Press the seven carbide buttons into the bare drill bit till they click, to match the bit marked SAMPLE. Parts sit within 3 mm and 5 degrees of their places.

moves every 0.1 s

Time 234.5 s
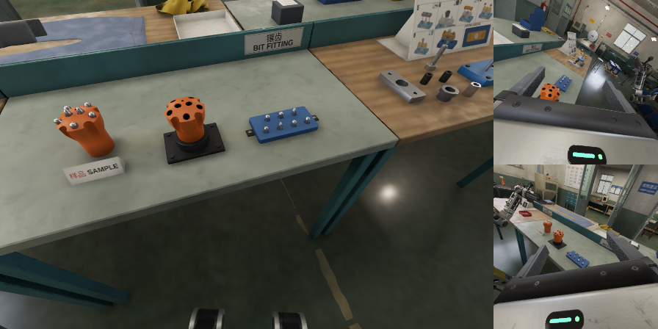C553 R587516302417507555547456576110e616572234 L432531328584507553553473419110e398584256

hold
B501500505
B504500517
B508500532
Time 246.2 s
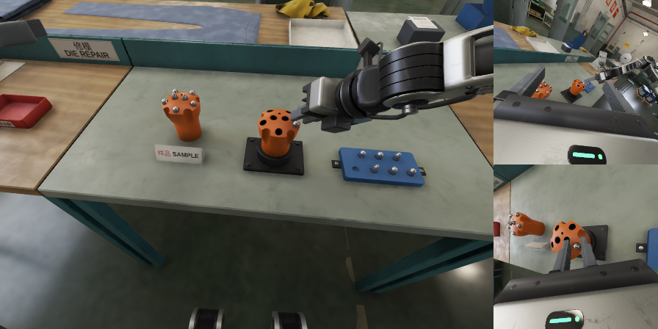C553 R527578340462575554592537514019e605504281 L432531328584507553553473419110e398584256

R524484494497503496500
R539488493496505493500
R549494492494508490500
R553500492492510488500
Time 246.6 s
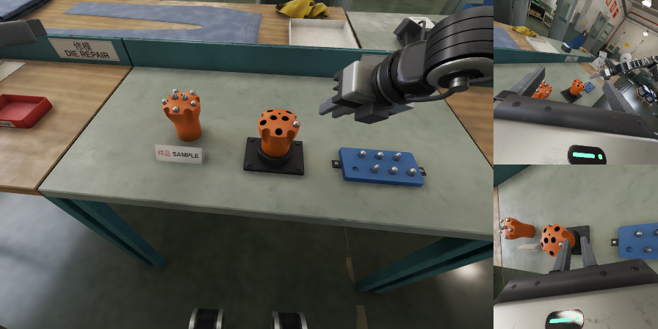C553 R542572338473581553596528505019e610497271 L432531328584507553553473419110e398584256

R553505492492510486500
R553507493492510486500
R553509493492510487500
R550511493493509489500
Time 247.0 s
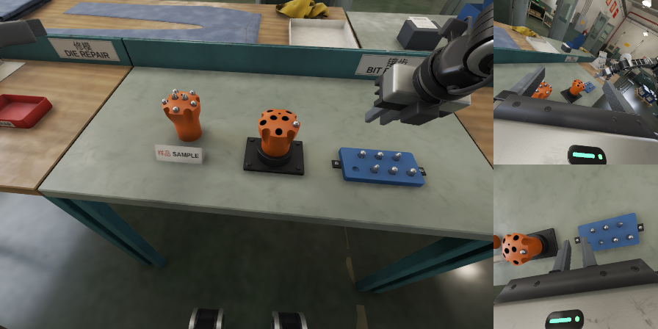C553 R565575334497589545599509488019e613495263 L432531328584507553553473419110e398584256

R540511494495507492500
R529509496497504495500
R515506498
R505502499
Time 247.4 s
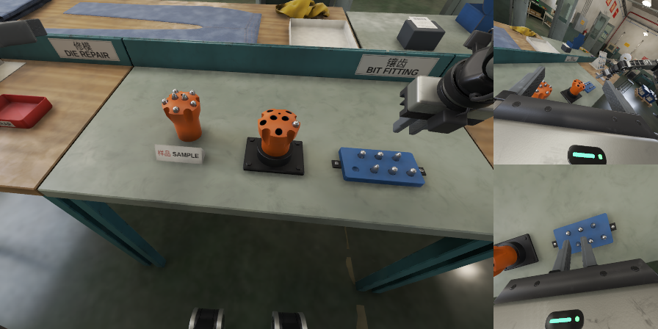C553 R578579332507591540598501481019e616497260 L432531328584507553553473419110e398584256

hold
hold
hold
R502499500500501499500
R508498500501502499500
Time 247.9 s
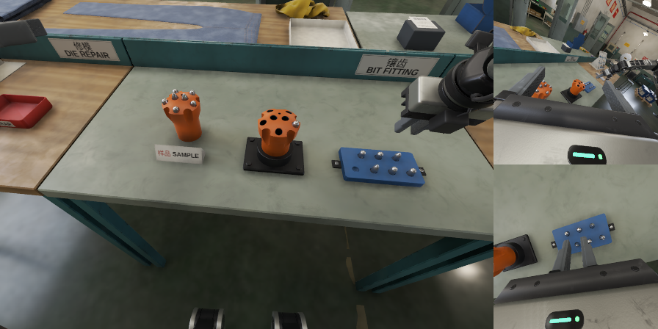C553 R579578332508591540598500480019e616497260 L432531328584507553553473419110e398584256

R516496499501503498500
R524494498502504498500e506501486
R530493497502505497500
R535493495502506497500
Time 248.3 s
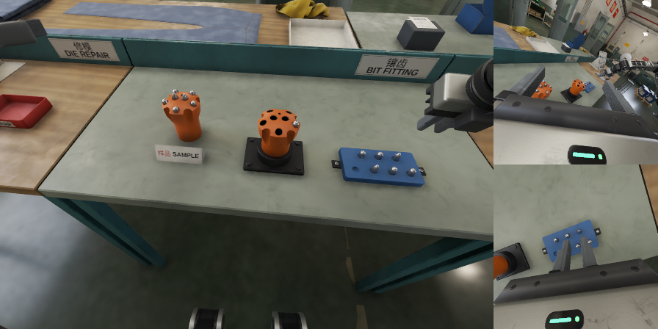C553 R590576331514590542597497474019e619498254 L432531328584507553553473419110e398584256

R539494492502507497500
R539496489502507498500e513514471
R536500488501507498500e512517473
R532504487500506499500e511524476
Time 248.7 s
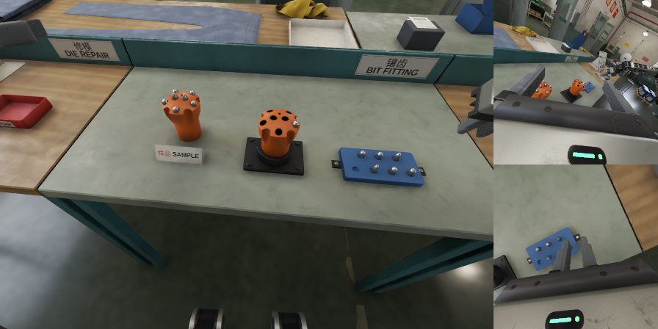C553 R607575326521588542593495464019e625505242 L432531328584507553553473419110e398584256

R526509487500505500500e511530477 L500500500
R518513489500503501500e509532482
R510516491499501502500e506534489
R502518495498499502500e505536492
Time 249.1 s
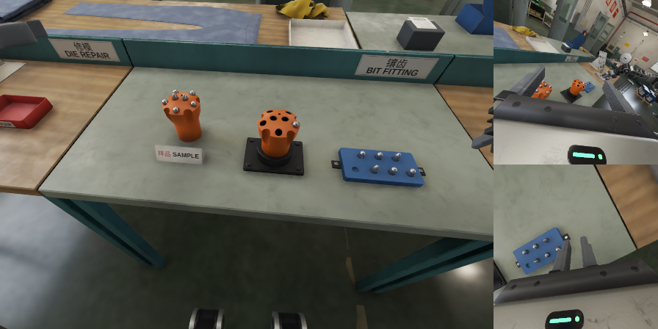C553 R613581322520589541592497461019e629519234 L432531328584507553553473419110e398584256

R494518499498497502500e503536499
R487517502498496502500e501536505
R483515505498494502500e499534507
R480512509499493502500e497529512
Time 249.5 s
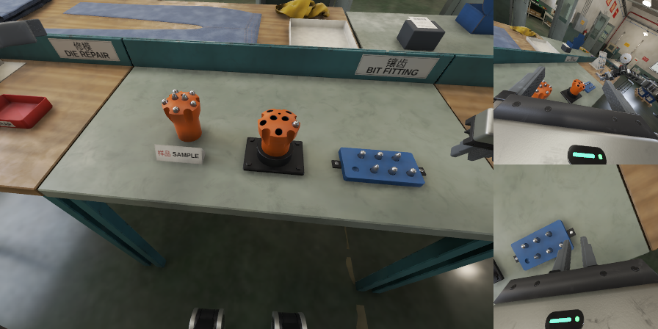C553 R607588323513591539595499469019e629534235 L432531328584507553553473419110e398584256

R479511509499493501500e496524514
R479507510500493501500e496519513
R481505508500494500500e496515512
R485503507499495500500e497509511
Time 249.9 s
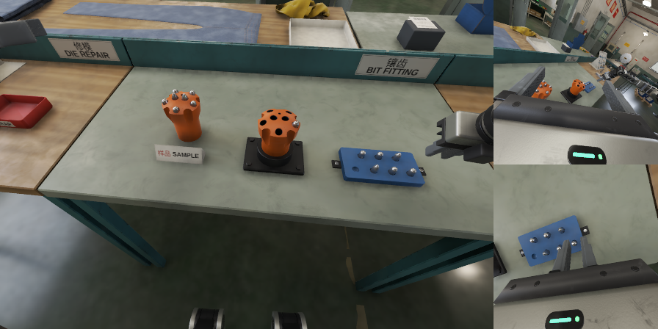C553 R599591327509591540598500478019e627544241 L432531328584507553553473419110e398584256

R490501505500496500500e497507508
R495500503e499503503
Re500501500
R499500500
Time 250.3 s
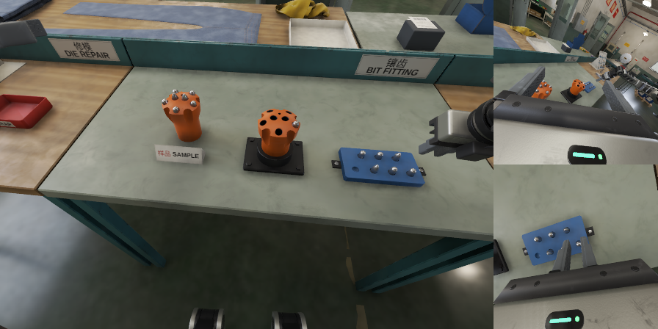C553 R597591328508591540598500481019e627545243 L432531328584507553553473419110e398584256

hold
hold
R501513500
R501525500
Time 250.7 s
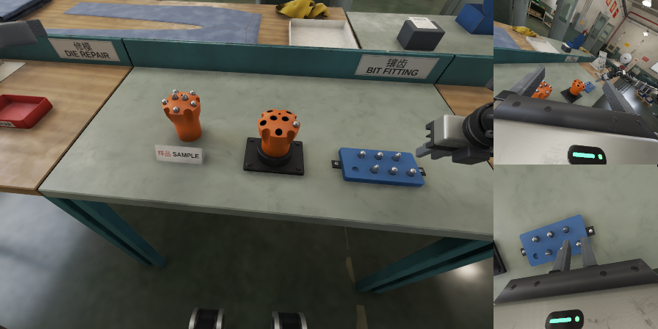C553 R597595328508591540598500481019e626546243 L432531328584507553553473419110e398584256

R500527500
R500522499
R500516499
R500512500
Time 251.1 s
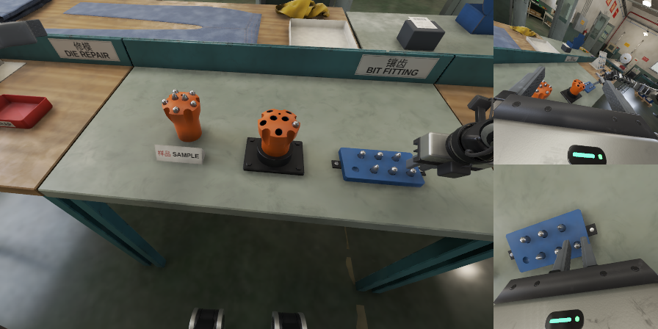C553 R597604328508591540598500481019e626549242 L432531328584507553553473419110e398584256

R500508501
R501505500
hold
hold
R500500500
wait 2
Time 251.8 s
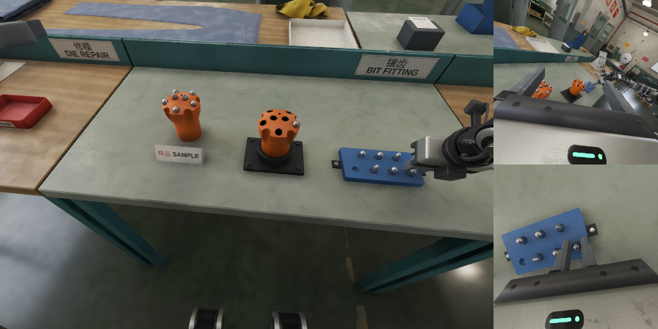C553 R597606328508591540598500481019e625550242 L432531328584507553553473419110e398584256

R500500500500500500491
hold
hold
hold
R500495500500500500497
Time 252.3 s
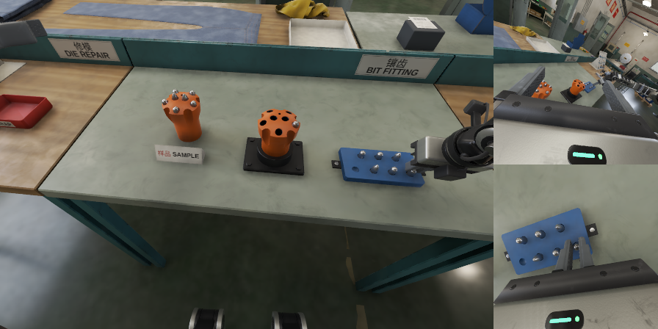C553 R597606328508591540598500481013e625550242 L432531328584507553553473419110e398584256

R499487500
R494477500501499500500
R484470501502497499500
R471469501504496499500
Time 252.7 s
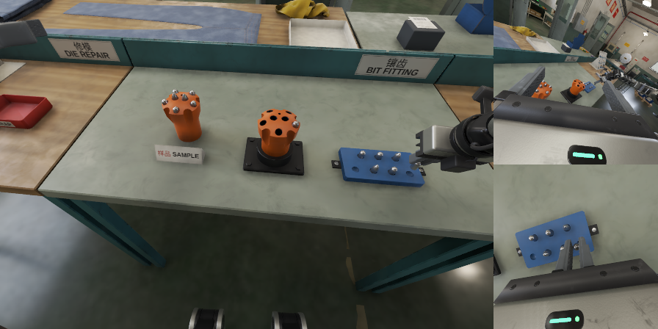C553 R594597328508591542598500483013e626548243 L432531328584507553553473419110e398584256

R460472501506495498500
R455476501507494498500
R452479502507493498500
R450481502508493498500
